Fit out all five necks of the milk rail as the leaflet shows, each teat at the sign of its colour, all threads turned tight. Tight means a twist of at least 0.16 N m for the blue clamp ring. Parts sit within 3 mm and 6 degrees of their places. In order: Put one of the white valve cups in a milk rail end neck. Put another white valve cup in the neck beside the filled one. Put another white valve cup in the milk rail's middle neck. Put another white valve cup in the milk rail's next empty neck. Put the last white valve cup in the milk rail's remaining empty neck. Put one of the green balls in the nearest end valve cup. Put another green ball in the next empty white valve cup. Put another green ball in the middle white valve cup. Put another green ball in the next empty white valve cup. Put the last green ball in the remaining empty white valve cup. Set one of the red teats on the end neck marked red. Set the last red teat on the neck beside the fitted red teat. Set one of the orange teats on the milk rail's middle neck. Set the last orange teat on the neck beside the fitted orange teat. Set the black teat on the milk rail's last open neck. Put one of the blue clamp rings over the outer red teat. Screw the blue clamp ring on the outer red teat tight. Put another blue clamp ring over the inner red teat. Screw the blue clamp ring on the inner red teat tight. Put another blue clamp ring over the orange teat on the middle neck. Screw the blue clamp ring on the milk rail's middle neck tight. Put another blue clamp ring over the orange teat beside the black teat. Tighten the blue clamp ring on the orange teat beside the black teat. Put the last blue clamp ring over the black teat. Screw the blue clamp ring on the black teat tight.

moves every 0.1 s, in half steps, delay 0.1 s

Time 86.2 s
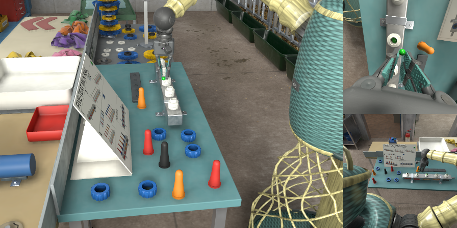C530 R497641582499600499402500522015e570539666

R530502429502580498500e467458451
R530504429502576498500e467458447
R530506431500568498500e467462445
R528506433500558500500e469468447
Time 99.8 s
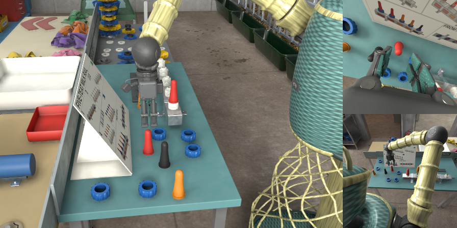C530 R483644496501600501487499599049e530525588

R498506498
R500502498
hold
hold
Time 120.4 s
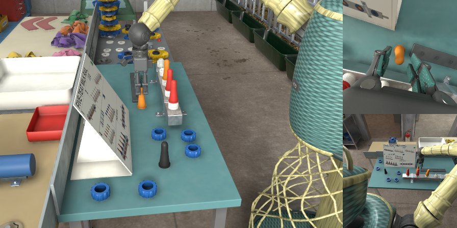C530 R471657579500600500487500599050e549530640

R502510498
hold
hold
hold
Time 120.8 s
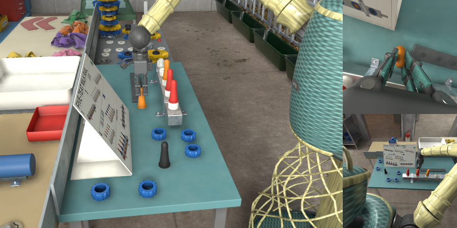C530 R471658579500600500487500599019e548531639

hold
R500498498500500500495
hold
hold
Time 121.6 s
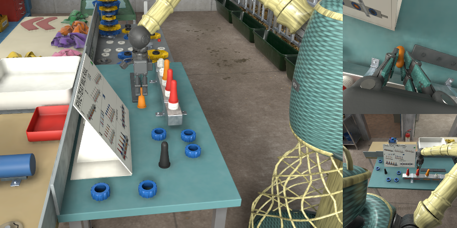C530 R471656579500600500487500599017e549530639

R505426510506500501500e529464505
R510402521510500501500e543450506
R518394541516500501500e555440509
R526400562520500500500e564442514
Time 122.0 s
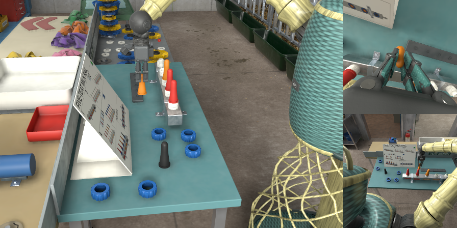C530 R473637584499600507487493599016e558520641

R534418585520500502500e570450524
R542440603520500502500e573460533
R547464612520500500500e570472536
R545484612520500500500e563482534
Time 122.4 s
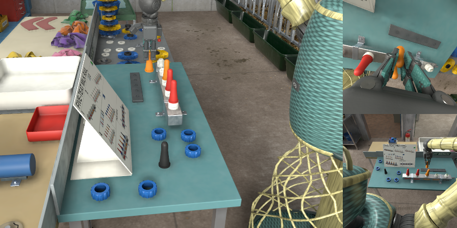C530 R482623605497598521487479597016e574511648

R539508597520500502500e545492526
R531528575518500502500e521496514
R518536545514502501500e500502502
R508534519e487506495
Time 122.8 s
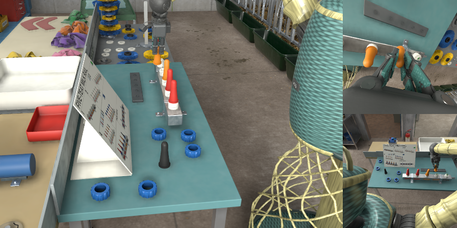C530 R489628622495594533488467594016e580510653

R503522506504500500500e489504495
R500508500
hold
R500500500
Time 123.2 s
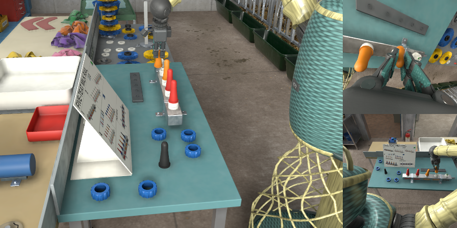C530 R489631623496594534488466593016e579511652

hold
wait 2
R518500500
R535502505
R535504507
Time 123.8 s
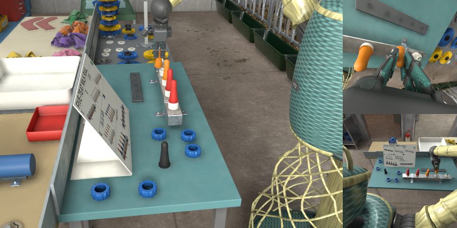C530 R491631623495594534488466593016e582510653

R524504504
R512508501
R502510502500500500510e497508506
R500506500500500500505
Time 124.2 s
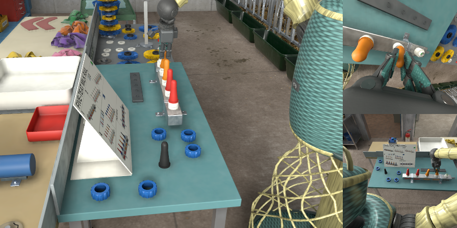C530 R496633624495594534488466593018e583511655

hold
hold
R500500500
R499500506
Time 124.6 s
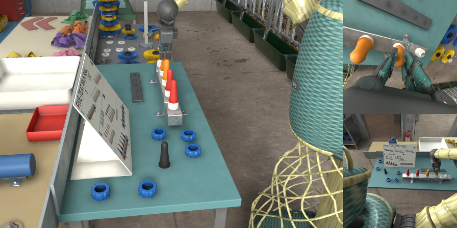C530 R496633624495594534488466593021e583511655

R499500512
R499500514
R499500512
R499500508
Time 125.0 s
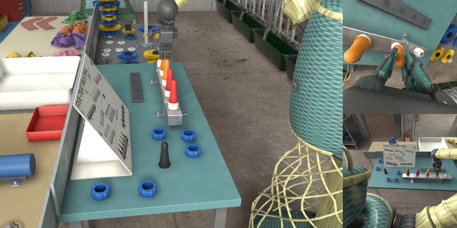C530 R496634627495594534488466593022e584511656

R498500504
R498500504494500499500
R498500504488500497500
R501500506480500498500e528536546
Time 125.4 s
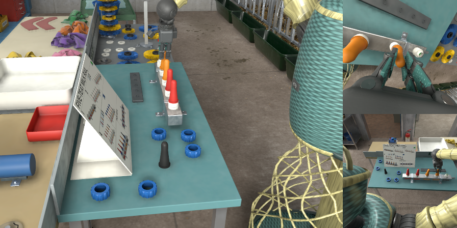C530 R495634628496595531488469594022e586513659

R499500510474500498500
R499502514470500497500
R499504512469500495500
R499508510476500496500
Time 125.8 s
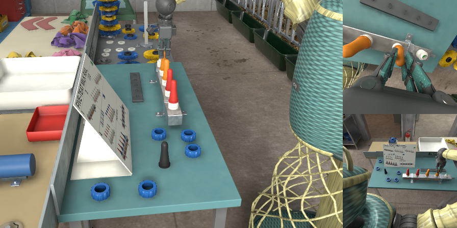C530 R495634631499600508487492599021e594524672

R499508506484500497500e517540535
R500504502492500499500e508524519
hold
hold
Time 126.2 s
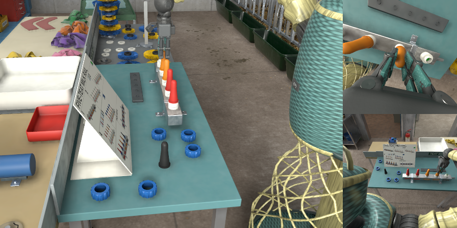C530 R495636632500600500487500599021e596530676

hold
hold
hold
R500498498500500500528
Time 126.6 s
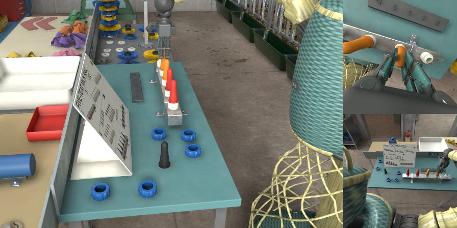C530 R495636632500600500487500599021e596530676

R500494498
R500480498
R502460496
R500430482e517476492
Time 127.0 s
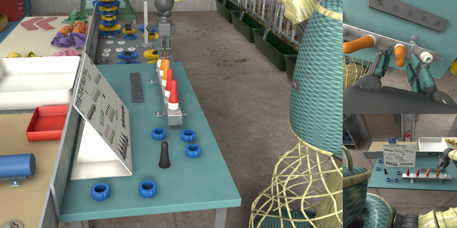C530 R495633632500600500487500599050e597528676

R502410462e512466483
R501420426e495454468
R502448393e472450454
R501480375e455454444
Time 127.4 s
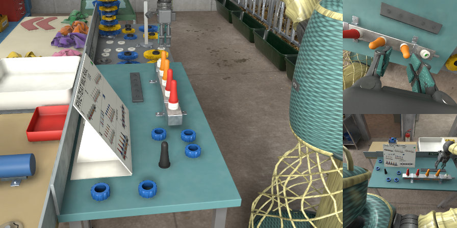C530 R495615617500600500487500599049e596519669

R500500369e444458437
R504510369e440462433
R504512365e437464427
R504514365e437470424
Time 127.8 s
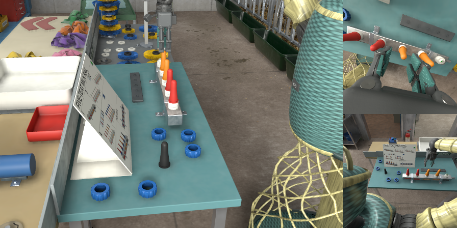C530 R495616588500600501487499599049e583509653

R502514365e436472420
R502512365e438474413
R502512367e440478411
R504514367e441484409
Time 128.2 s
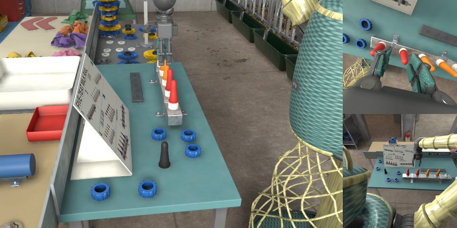C530 R496618562500600501487499599049e569503633

R504514365e443488405
R502514365e445492401
R502512365e448494396
R502512367e454498398
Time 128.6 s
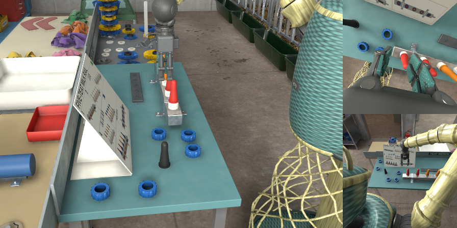C530 R496621533500600501487499599049e557500610

R502514367e456504396
R500514367e460508395
R502518365e462514393
R502532371e462522393
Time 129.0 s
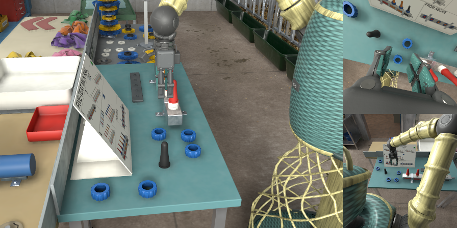C530 R497624504500600501487499599049e548502586

R501548381e462530395
R499566408e464536411
R500578440e466540433
R501566470
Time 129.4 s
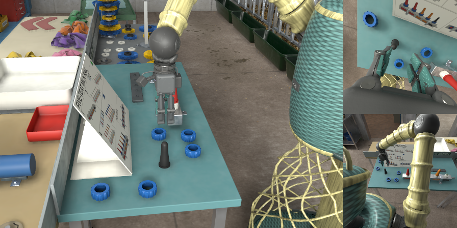C530 R497636481500600501487499599049e540509566

R499546490
R498526498
R500512498
hold
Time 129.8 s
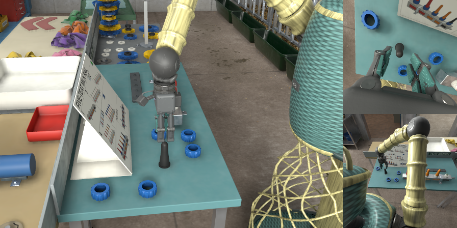C530 R497645478500600500487500599050e538512562

hold
hold
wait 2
R500516500
R500536500
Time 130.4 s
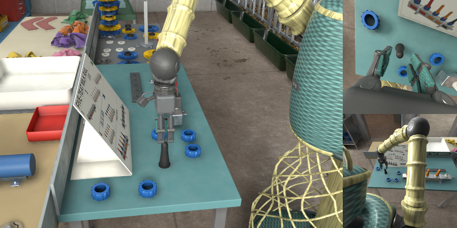C530 R497645478500600500487500599049e537513562

R500548500e483526488
R500548500
R500538500
R502524500500500500465
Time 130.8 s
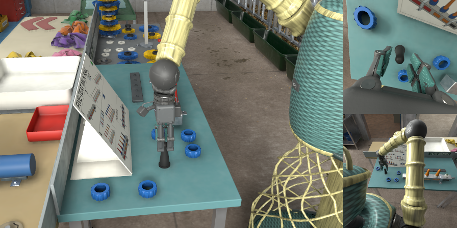C530 R497656478500600500487500599049e534518559

hold
hold
hold
R500500500
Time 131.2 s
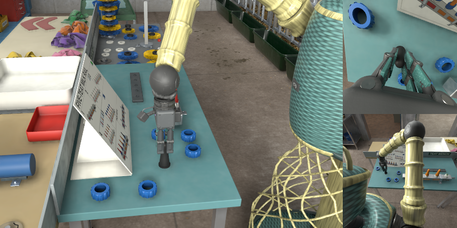C530 R497658478500600500487500599019e534518558

hold
R500500500500500500495
hold
hold
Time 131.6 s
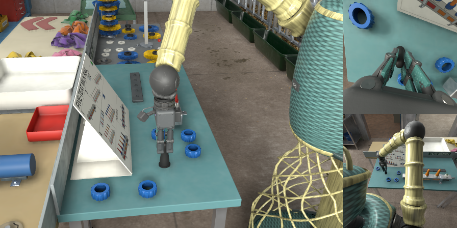C530 R497658478500600500487500599017e534519558

hold
hold
R498482502
R497464512
R492448545e517470553
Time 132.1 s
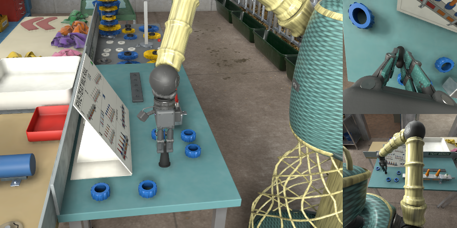C530 R497655479500600500487500599017e535516560

R487442578502500500500e521466578
R482446604504500500500e525468592
R478458614506500499500e525472592
R477464619506500501500e526476588
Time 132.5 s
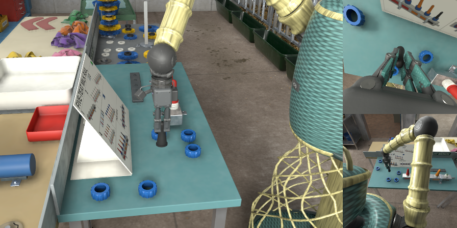C530 R494644497500600502487498599016e540509579

R477470621508500501500e530478582
R477474623510500501500e529484576
R477478625510500501500
R477480623510500501500
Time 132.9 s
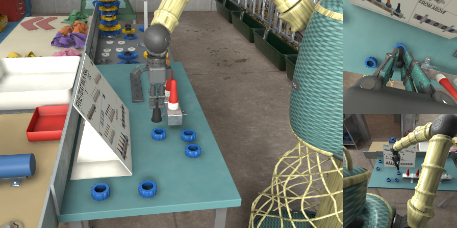C530 R488637524499600507487493599016e547505598

R475480623510500501500e530492567
R477480623510500501500e531498569
R478482627510500501500e532496563
R479480624510500501500e534496559
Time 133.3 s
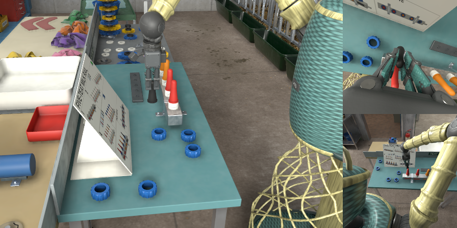C530 R483633552498599513487487598016e554504613

R479480624510500501500e533498557
R481482624510500501500e535500555
R482482626510500501500e535500553
R486480626510500501500e537500551
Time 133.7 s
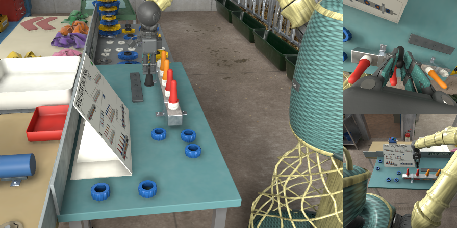C530 R479629579497598519487481597016e563504627

R490480626512500501500e537500549
R494480625512500501500e539502549
R498480625510500501500e541502548
R504480626510500503500e547502548
